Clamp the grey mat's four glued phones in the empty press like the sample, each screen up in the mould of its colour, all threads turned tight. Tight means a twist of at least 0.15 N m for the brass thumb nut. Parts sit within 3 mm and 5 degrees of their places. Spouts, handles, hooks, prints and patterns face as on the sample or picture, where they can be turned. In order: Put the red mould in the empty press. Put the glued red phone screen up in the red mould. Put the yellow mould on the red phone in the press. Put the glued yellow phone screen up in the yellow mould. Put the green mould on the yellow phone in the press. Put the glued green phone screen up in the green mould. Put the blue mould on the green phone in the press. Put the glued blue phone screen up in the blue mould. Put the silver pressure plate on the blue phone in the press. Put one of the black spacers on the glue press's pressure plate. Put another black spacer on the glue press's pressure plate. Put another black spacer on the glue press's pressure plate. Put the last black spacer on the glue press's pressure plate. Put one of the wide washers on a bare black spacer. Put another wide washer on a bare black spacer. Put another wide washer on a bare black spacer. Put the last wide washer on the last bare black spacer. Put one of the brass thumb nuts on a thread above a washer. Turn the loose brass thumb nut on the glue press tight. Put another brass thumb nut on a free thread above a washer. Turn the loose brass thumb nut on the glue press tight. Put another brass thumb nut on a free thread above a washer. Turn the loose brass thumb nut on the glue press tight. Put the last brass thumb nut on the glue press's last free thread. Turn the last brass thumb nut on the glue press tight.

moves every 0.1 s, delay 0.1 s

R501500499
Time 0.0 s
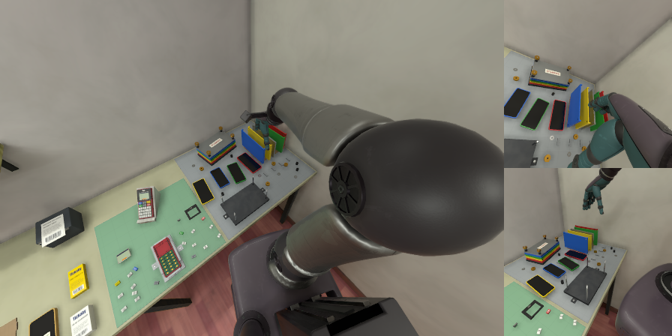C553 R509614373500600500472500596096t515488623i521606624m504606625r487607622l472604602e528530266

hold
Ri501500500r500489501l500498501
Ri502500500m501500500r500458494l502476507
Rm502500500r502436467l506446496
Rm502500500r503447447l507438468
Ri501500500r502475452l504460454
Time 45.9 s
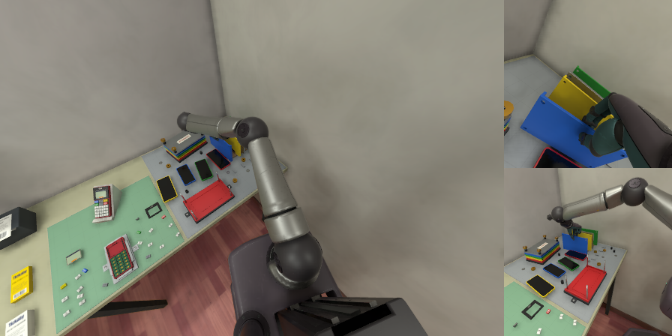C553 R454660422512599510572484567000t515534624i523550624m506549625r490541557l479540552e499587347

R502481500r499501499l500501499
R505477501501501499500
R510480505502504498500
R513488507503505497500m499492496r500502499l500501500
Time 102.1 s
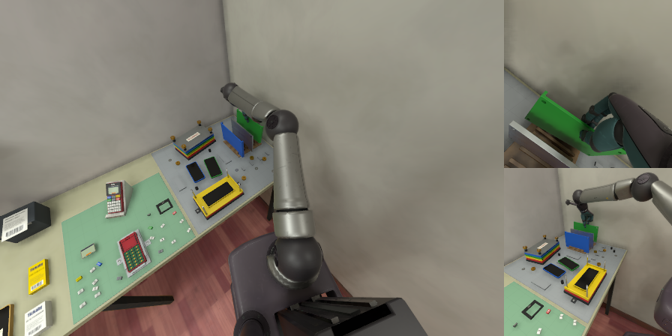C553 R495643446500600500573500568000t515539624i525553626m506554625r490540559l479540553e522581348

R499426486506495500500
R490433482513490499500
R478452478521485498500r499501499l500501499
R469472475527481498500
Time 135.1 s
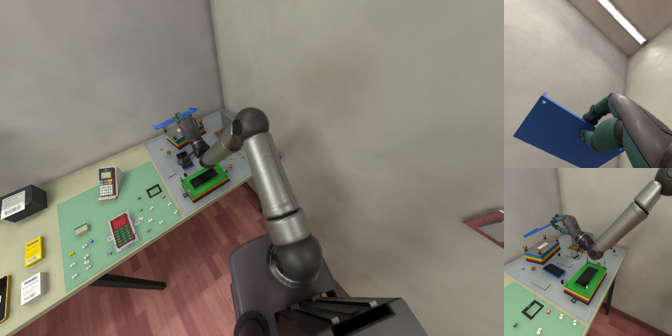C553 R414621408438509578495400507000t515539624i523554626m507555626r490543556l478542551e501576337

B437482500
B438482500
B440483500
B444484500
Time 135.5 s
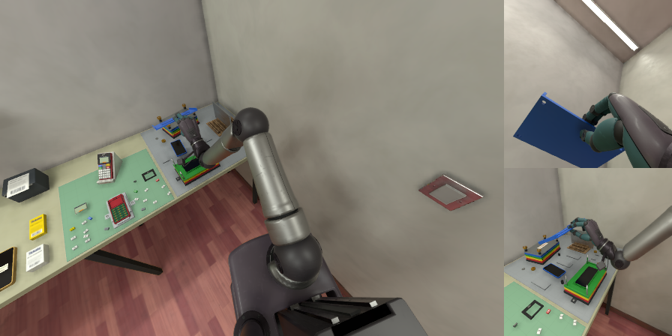C553 R414620409438509578495400507000t515539624i523554626m507555626r490543556l478542551e500576338

B450486500
B458488500
B467490500
B476493500
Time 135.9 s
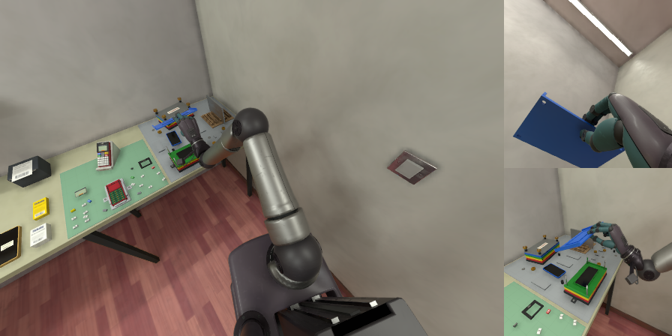C553 R414620409438509578495400507000t515539624i523554626m507555626r490543556l478542551e499576340

B486496500
hold
hold
hold
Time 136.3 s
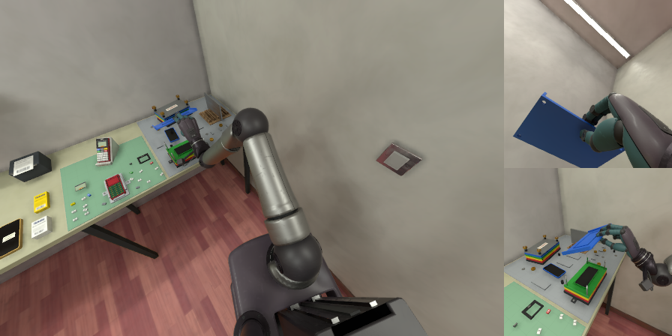C553 R414621409438509578495400507000t515539624i523554626m507555626r490543556l478542551e498576342

hold
hold
Rm498490494
hold
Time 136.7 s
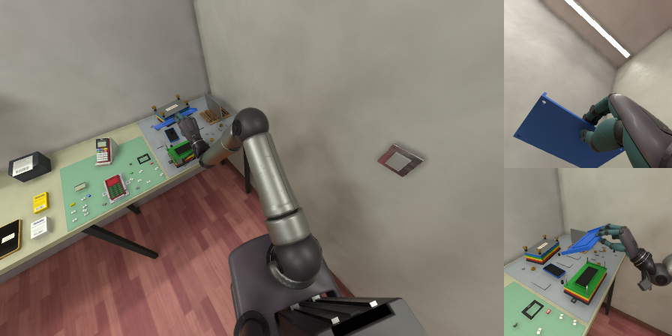C553 R414621409438509578495400507000t515539624i523554626m507555626r490543556l478542551e498576341

hold
R501509499503500503500
R501521499505500506500
R500538500509501510500
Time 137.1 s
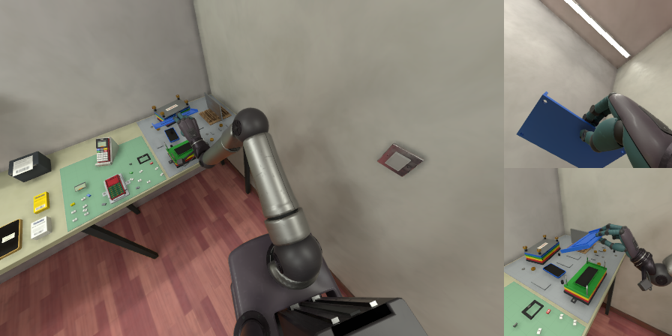C553 R414622409438506578496400505000t515539624i523554626m505554625r490543556l478542551e497580343

R500549501512501513500
R500557500513501514500
R500558499513501514500
R501555498512501512500
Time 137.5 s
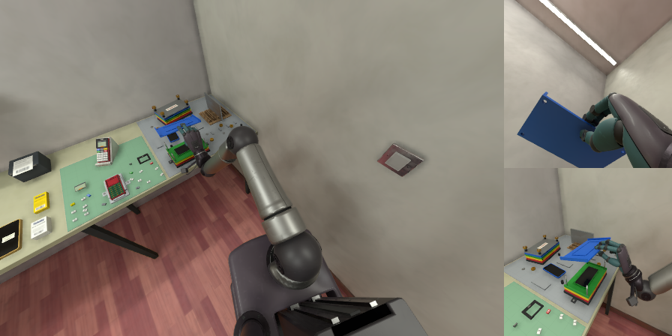C553 R414639409440487579511401492000t515539624i523554626m505554625r490543556l478542551e489607347

R501549499509501510500
R502536499
R502524499
R502511499501500501500
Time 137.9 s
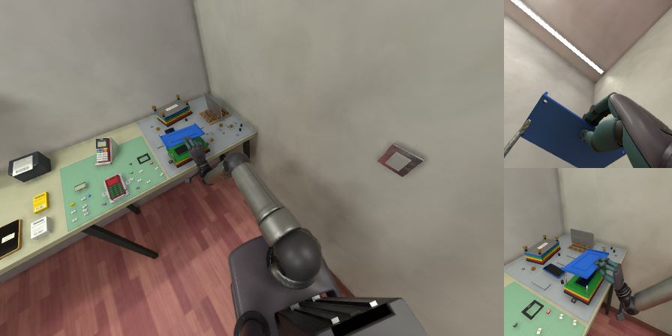C553 R414655409442473577521404483000t515539624i523554626m505554625r490543556l478542551e485628345

hold
hold
hold
hold
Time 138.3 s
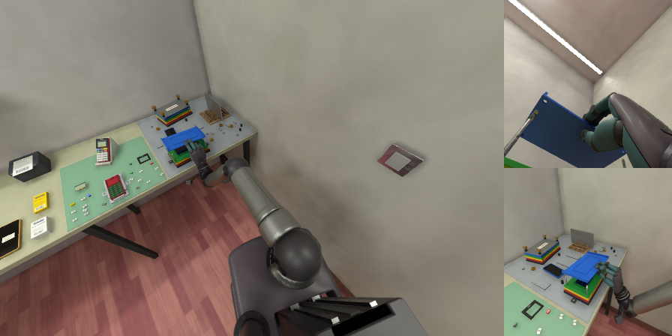C553 R414657409442473577521404482000t515539624i523554626m505554625r490543556l478542551e485630344

hold
hold
R501498500t502514495
hold
hold
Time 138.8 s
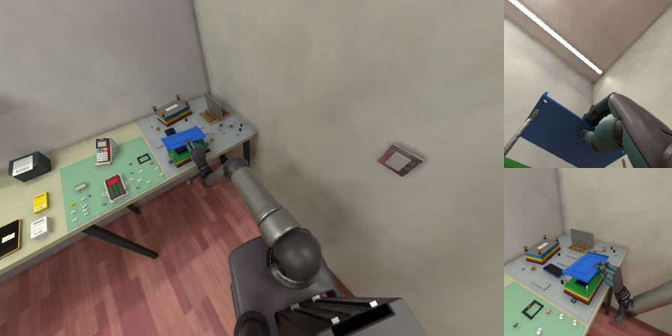C553 R414657409442473577521404482000t514539624i523554626m505554625r490543556l478542551e485630344

hold
R501499499501500500500
R501500499502498497500
R501502499503496495500
R502504500
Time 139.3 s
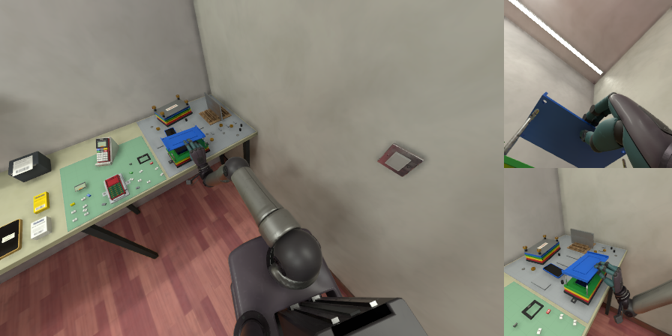C553 R413658409441473576520404481000t514539624i523554626m505554625r490543556l478542551e485630345

R502505500
R501506499
R501505499
R501505499
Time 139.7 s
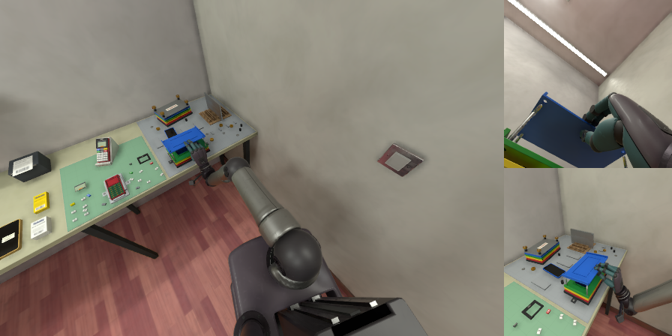C553 R413660409438474574517403481000t514539624i523554626m505554625r490543556l478542551e485632344

R501505499
R501506499
R501505499
hold
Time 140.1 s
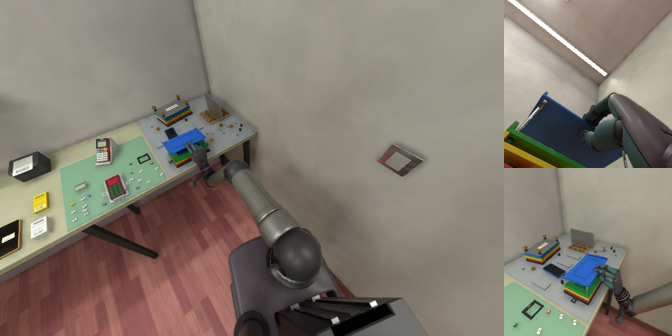C553 R413662409438474574517403481000t514539624i523554626m505554625r490543556l478542551e485634344

hold
hold
R502499499
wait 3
R501500500495500496500t501512496m501492496
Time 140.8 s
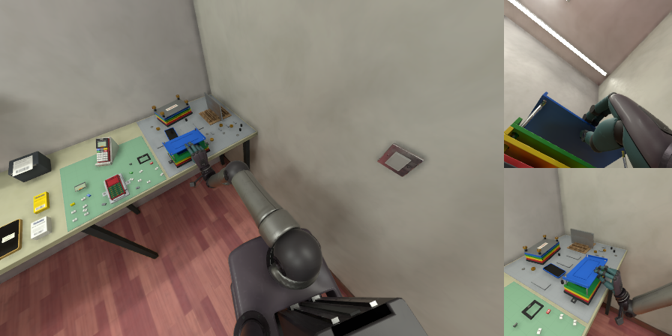C553 R413663409438474574517403481000t514539624i523554626m505554625r490543556l478542551e485635344

R501501499490500491500t501510496i499491496m501493496
R502501499485500487500t501509497i499492497
R501502499482500484500m500494496
R501503499479499483500m499495497
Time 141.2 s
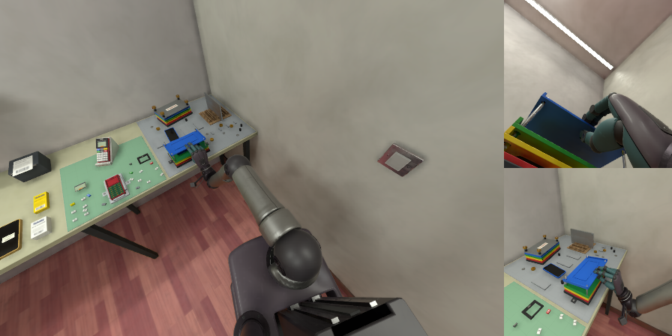C553 R413665409436491577506400493000t515538624i524553625m506554625r490543556l478542551e487622347

R501504500479499482500t501509498i498494498
R501506500479499482500m499496498
R501507500480500483500t501509498
R501507500482500485500i499495498
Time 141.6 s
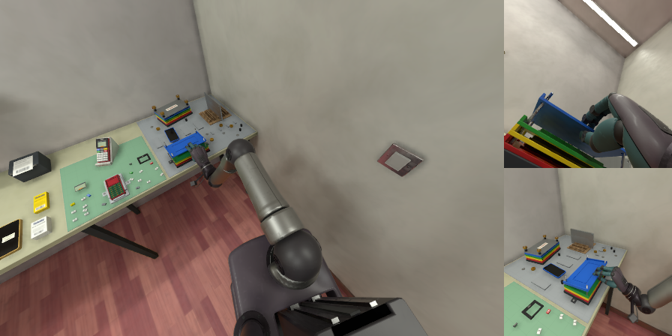C553 R413668410437524574485403519001t514538625i523553625m506554624r490543556l478542551e490604348

R501506499486500488500m500497499
R501503499491500493500t501510497
hold
Rm500498499
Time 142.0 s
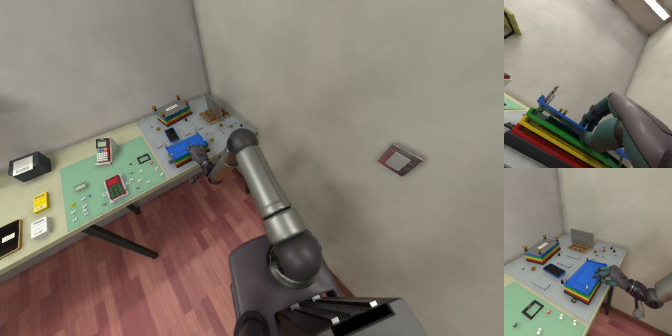C553 R413671409442543569473410534002t515536625i524553625m506553624r490543556l478542551e492597347

hold
hold
R502499498498500497500t500505498i500497499m500499499
R503499497496500495500t500499500i500499500m500499500
R505498494494500494500t500498500i500502500m500502500
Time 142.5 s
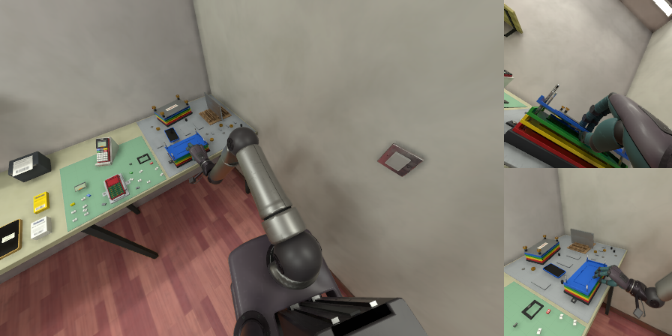C553 R414671409443546568471411536004t515535625i524553626m506554624r490543556l478542551e492596346

R507498492494500494500t500497500i500504500m500504500
R508498490493500495500t500495500i500506500m500506500r500499502l500499501
R509499490493500495500t500496499i500506499r500500504l501498505e509483498
R510499488493500495500i500504500m500503501r500499505l500498503
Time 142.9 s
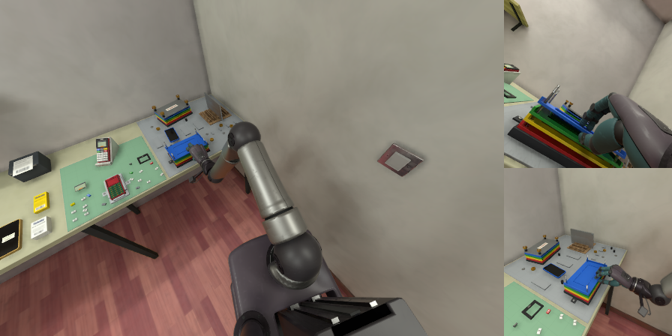C553 R416671406446555564465417543011t515534625i524559626m506559625r490542558l478541552e494589345

R511496487493500494500i500501500r500497505l501498505
R511487486493500493500t500501500r500497504l500500503
R511477486491502493500r500498503
R508471482486511495500t500502500r500500502l500500502
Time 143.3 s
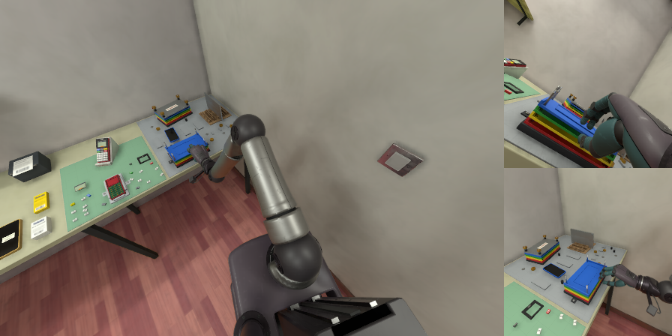C553 R419669401452565558459424551014t515532624i524560626m506560625r490540563l478540557e497579342

R504471478481521497500r500500502
R499476475478529499500e487461466
R496482477478533500500r500500502l501500501e483473470
R495486478478536501500e481483475
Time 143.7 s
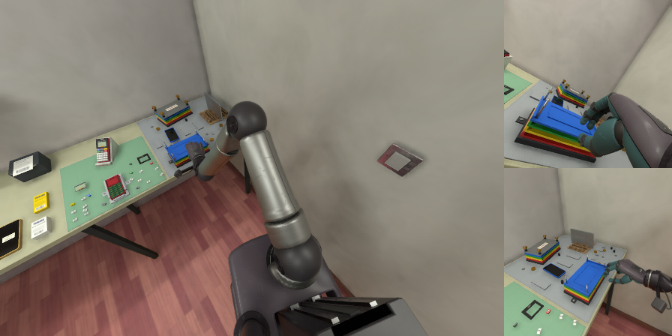C553 R421660394470579553478440577013t515532624i524560626m506560625r490540565l478540558e495565332

R494487479477538502500l501500501e480491480
R494487479476540502500e481498487
R494487478475542502500e480507494
R494487477474544502500e479516500
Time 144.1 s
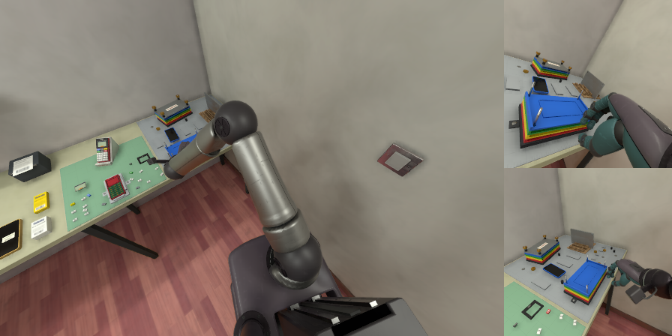C553 R419656387489591539520464591013t515533624i524560626m506560625r490540566l479540559e489563326

R494488475472546502500
R495487475472546502500
R496489477475539501500
R498491481481531501500
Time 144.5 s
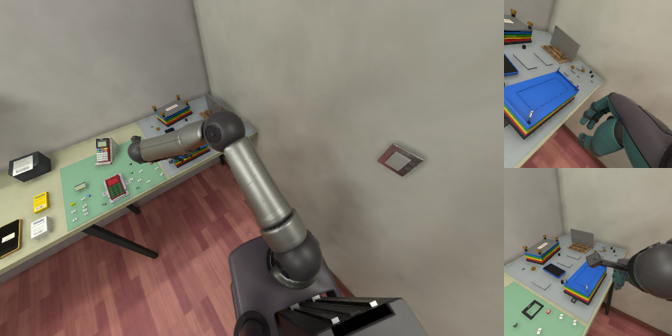C553 R417652378500599511567492574013t515533624i524560626m506560625r490540566l479540559e481571328

R499494488488519500500
hold
R501499498498503500500
R502499499
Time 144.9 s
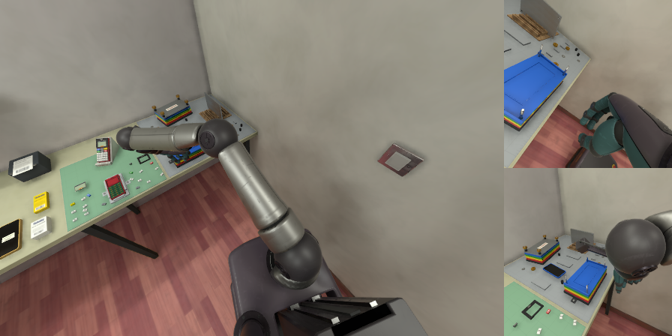C553 R417651375500600500578500563013t515533624i524560626m506560625r490540566l479540559e478575328

hold
hold
B505501500
B513503500
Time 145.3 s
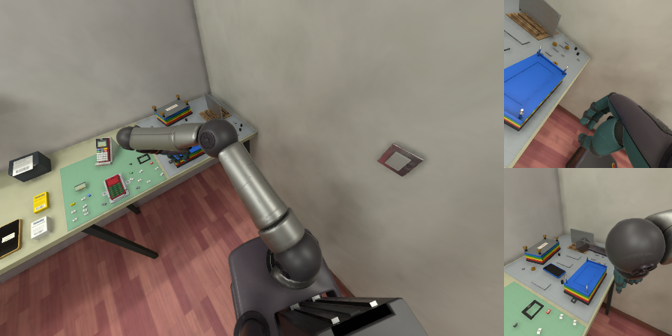C553 R417650375500600500578500562013t515533624i524560626m506560625r490540566l479540559e478575329

B523505500
B533507500
B541509500
B548511500
